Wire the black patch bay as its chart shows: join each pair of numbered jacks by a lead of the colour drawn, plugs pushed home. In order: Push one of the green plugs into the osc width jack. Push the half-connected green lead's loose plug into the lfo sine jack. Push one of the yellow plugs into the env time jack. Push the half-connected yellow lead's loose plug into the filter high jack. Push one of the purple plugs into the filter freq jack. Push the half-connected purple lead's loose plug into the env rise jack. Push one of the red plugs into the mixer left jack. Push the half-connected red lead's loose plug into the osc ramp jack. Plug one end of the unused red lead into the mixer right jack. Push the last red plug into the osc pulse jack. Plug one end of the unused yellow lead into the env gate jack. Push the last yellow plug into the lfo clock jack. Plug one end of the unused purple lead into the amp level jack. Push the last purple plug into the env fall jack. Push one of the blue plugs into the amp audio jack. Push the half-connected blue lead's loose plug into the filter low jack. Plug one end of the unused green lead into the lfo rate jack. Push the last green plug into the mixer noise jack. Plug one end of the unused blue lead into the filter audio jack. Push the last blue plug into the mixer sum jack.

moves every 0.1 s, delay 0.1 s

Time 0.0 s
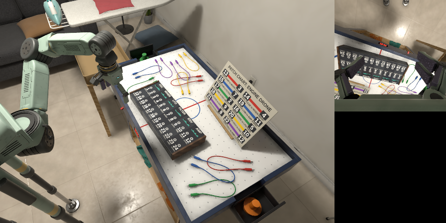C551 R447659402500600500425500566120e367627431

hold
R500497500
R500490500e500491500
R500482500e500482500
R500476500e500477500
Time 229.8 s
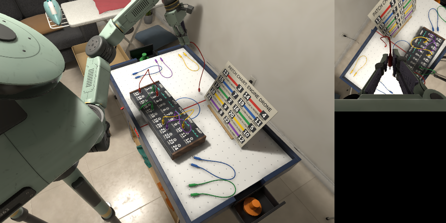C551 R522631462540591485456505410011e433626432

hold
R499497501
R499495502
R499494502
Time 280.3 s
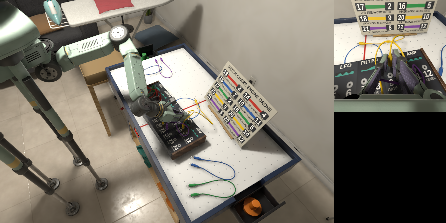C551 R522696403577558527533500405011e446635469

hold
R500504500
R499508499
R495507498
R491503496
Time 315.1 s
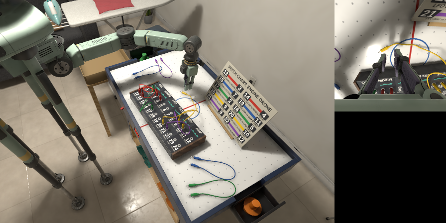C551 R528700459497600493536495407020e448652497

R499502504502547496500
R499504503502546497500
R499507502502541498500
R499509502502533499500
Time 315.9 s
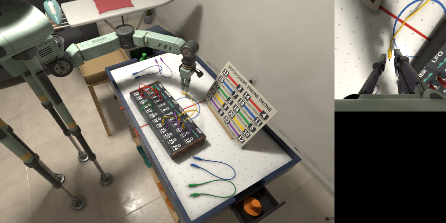C551 R528705461500600500444500417020e446652499

R500500501500500500500
hold
R501501500
R501507500
R501515500
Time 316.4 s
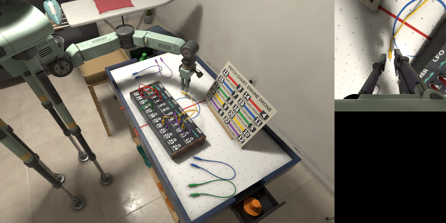C551 R528705461500600500443500418020e446652499

R500521500
R500523500500501500500
R500520500
R500514500
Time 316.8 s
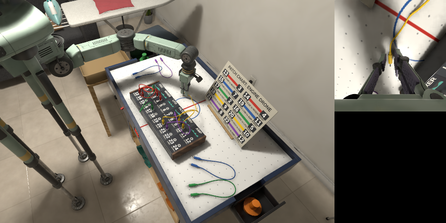C551 R528714461500600500442500418020e446656499

R500507500
hold
hold
R500500500501500500488
hold
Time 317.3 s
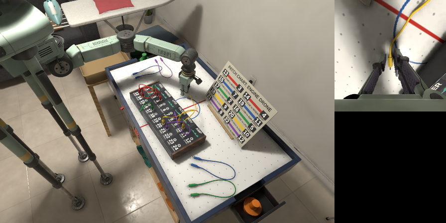C551 R528716461500600500442500418020e446658499

hold
hold
hold
hold
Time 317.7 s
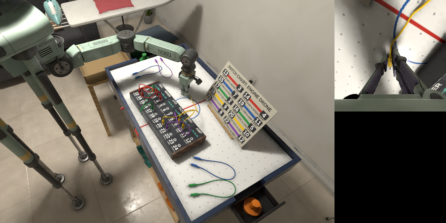C551 R528716461500600501442501418011e446658499

R500500500500500500497
R500500500500500500497
R500500500500500500497
R500500500500500500497
R500500500500500500497
R500500500500500500497
R500500500500500500497
R500500500500500500497
R500500500500500500497
R500500500500500500497
R500496500500500500497
R500488500500499499497
R500474500500498498497
R500459500501496496497
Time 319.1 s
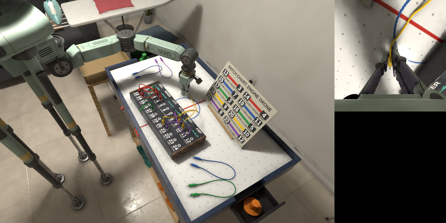C551 R528714461500600501443501418010e446657499

R499445499502493493497e495476507
R499434499503490489497
R499429500503486485497
R498429500503484483500
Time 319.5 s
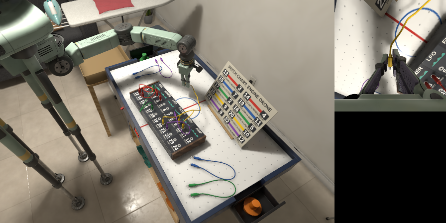C551 R528697460508600503449506414010e444647502

R496431497502483481497
R493440492500484482497
R486454484499484483497e488479506
R478470474498485485497e492488504
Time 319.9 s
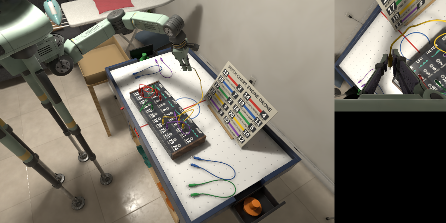C551 R527668460531594511473520406010e438632507

R469484462497485486497
R461492451496484485497
R456499445495484485497
R454502443494485486497
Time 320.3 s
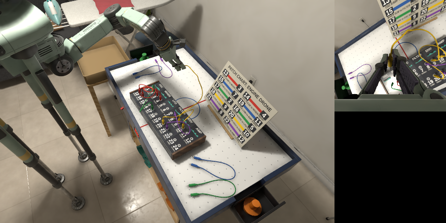C551 R514656445551584518503519402010e435627507

R458507447493487486497e516493475
R463514453494488486497e520498470
R472528464495490486497
R483541476497493487500
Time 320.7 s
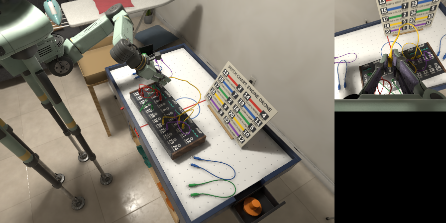C551 R497659423564574522524508403010e441624497

R492554487499496489500
R499562495500498490500e512514487
R502560500501499492500e509508487
R503550502501499494500e509510489
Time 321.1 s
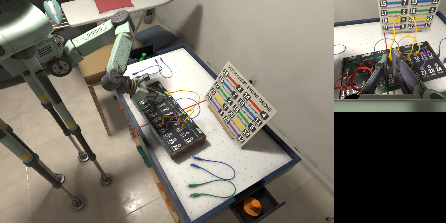C551 R492679416574562526532501405010e448629489

R502535501e507512493
R501522501500500499500
R501511501
hold
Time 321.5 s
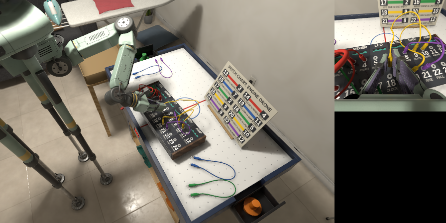C551 R493695416577557527533500406010e451633486

R500501500500500500497
R500500500500500500497
R500500500500500500497
R500500500500500500497
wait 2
R499504500499500501500
R497507500
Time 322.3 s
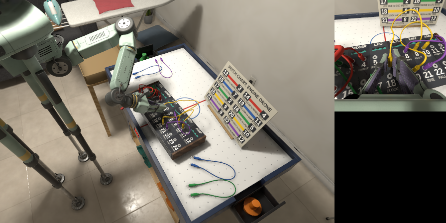C551 R493696416578557527533500406010e451633485

R493506499499501501497e500498497
R490502497500501500497e501492493
R492502497500500500497e501489492
R496505499e500491492
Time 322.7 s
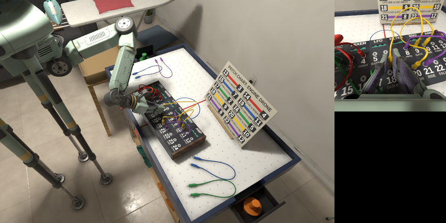C551 R491698416577558526532500405010e451633485

R497506499
R495507498
R495507498498500507500
R496504499496500513500
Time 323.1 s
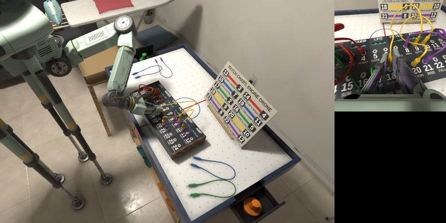C551 R489699415578557527533500406011e452630482

R495504499495501517500
R494503499495501517500
R494502498494501518500
R493502498494500518500
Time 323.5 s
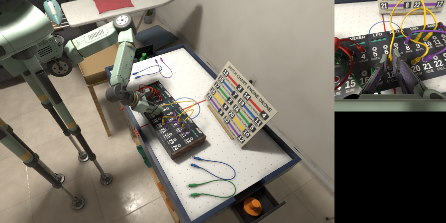C551 R489699415566571523533500406011e449631488

R495502499494500517500
R496502499495501517500
R497501499494501517500
R498500499495500515500
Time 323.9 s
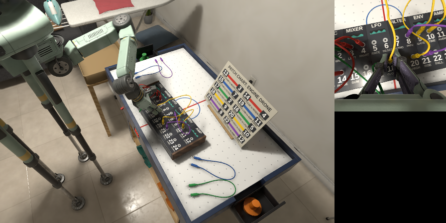C551 R488699415548586517533500406011e447633493

R497500499496500510500
hold
hold
hold
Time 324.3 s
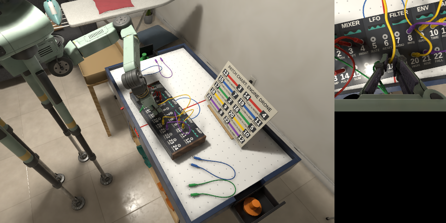C551 R488699415536592512533499406011e446636496

R499502499500500501490
R499504499
R499507500
R499509500
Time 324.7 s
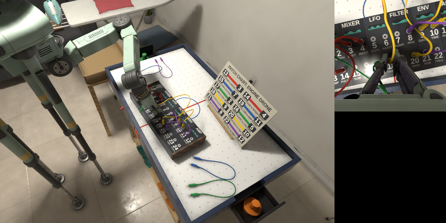C551 R488699415536592512533500406010e447636495

R499510500
R499512499
R499513499
R499513499
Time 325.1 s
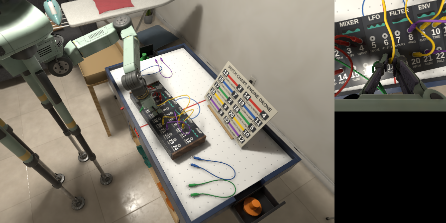C551 R488701415536592512533500406010e447637495

R499513500
hold
hold
R499507499
R499502499500501502510
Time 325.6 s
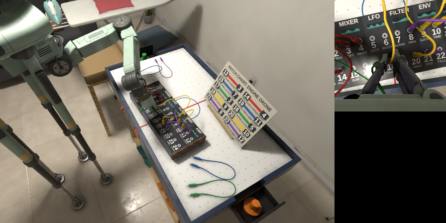C551 R488701415537592512533499406010e447637495

R499501499
R500499500
hold
hold
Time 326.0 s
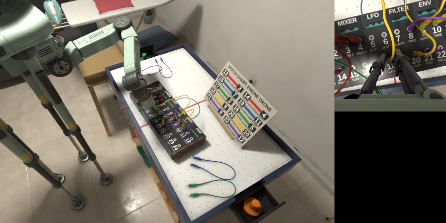C551 R487701414535593512532500405020e447637495

hold
R499496500
R497491499
R495482498
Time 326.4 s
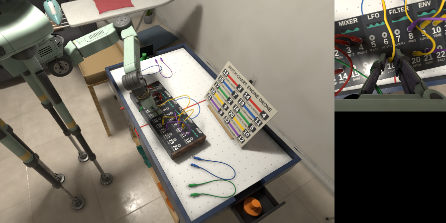C551 R487700415535593512532500405021e447637495

R494474498500500500505
R494462498500501500500
R494450498501502501500
R497441500501503501500
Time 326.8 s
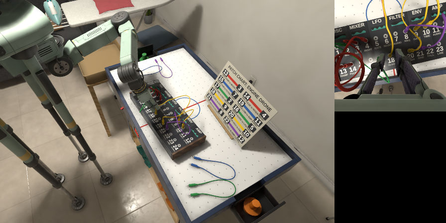C551 R485688414535593512531500405025e445631495

R499436502501504502500
R500443512502506503500
R502451523503509504500
R503469539504513505500e482499525
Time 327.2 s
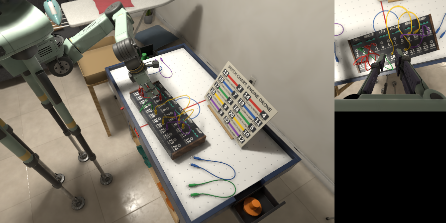C551 R484663417533594511524503403025e441620495

R505482552504516506500e478509535
R505493564504518507500e473518542
R505499568504519507500e466512541
R505501571504521507500e460506539
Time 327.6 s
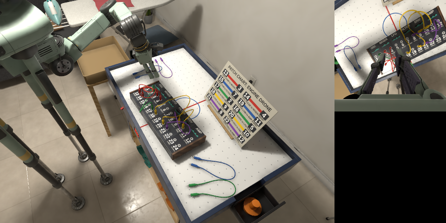C551 R485656435528596509504508400025e432622509

R505501572504521507500e460505534
R505501572504521507500e461501527
R505501571504521507500e466503522
R505500571503522507500e467499518
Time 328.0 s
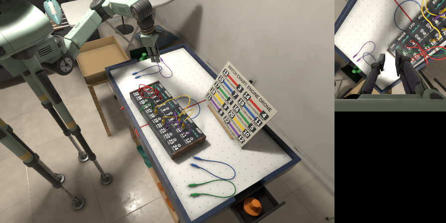C551 R487656468520598506470512405025e415625523

R505500571502522506500e472499514
R505500570502521506500
R505500571502522506500e485499506
R504501570501522506500e489496503
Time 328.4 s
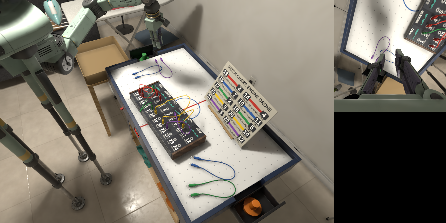C551 R489656494513599504445510417025e404626529

R504501570501521505500e495500502
R504504567501520505500e501506501
R504512561501519505500e506506499
R504525547501517504500e504502499
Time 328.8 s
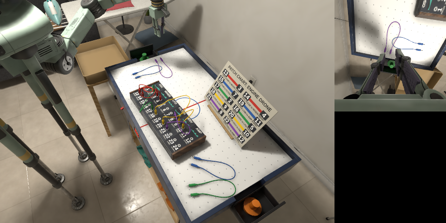C551 R490657526505600500421504439025e402626530

R503538534501513503500e501508502
R502553519501509502500
R502563507500506501500
R501568501500505500500
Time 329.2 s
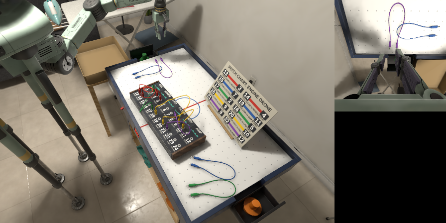C551 R491675539500600500411500454025e403630531

R500562500500503500500
R500551499500502500500
R501541499
R500527499
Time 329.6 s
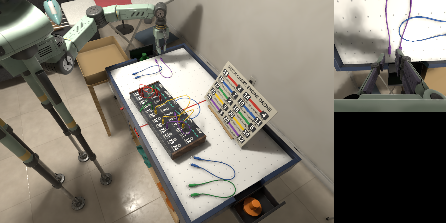C551 R491699539500600499409500457025e401643534

R500515500
R500506500
R500502500
hold
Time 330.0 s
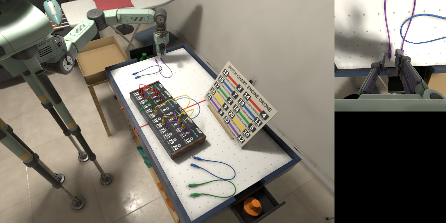C551 R491705539500600500409500458025e401647535

hold
R501507500500501500500
R502514499
R502521499501501501500
R501523499
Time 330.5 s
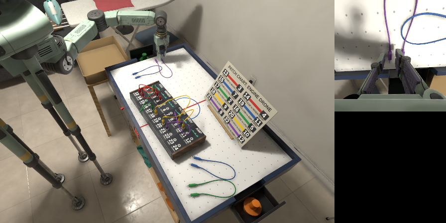C551 R492709538500600500409500458025e401648535

R500519500500501500500
R500513500
hold
hold
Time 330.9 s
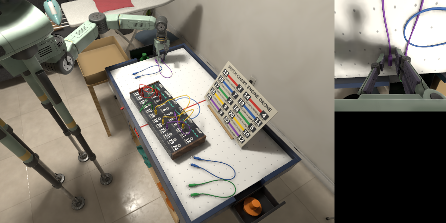C551 R492716538500600500409500459025e402652535

R500500500
R500500500500500500482
hold
hold
hold
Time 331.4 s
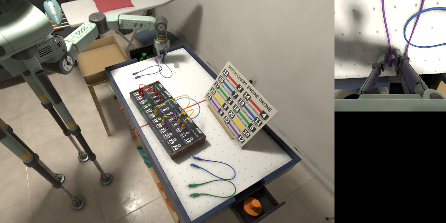C551 R492716538500600500409500459018e402652535

hold
hold
R500500500500500500497
R500500500500500500497
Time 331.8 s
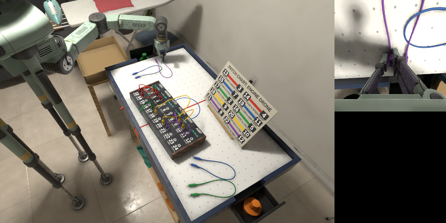C551 R492716538500600500409500459011e402652535

R500500500500500500497
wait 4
R500492500
R500481500501499499500
R500464499501498499500
R499452498501496499500
R498438496501492497500
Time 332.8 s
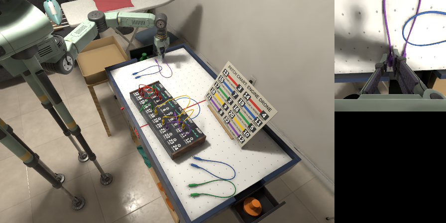C551 R492709538501600501409501458011e401648535

R497432493502487495500
R497426491502482494497
R496427488502479493497
R495427487501478491497e488467495
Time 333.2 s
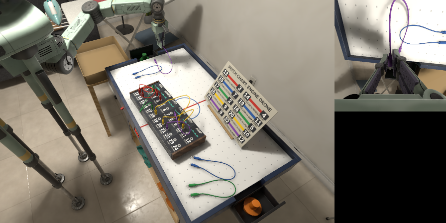C551 R491682536507600504418508443011e397634534

R494429487501478491497
R495428487500477491497
R495429487500477491497
R495428486499477490497
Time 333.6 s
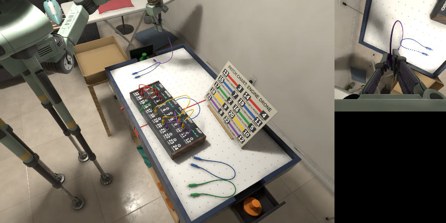C551 R489651530517598510442518421011e393620531

R494427486499477489497
R494428487498478489497e500477486
R494428488497478489497e503478484
R495435489497480490497e504478483
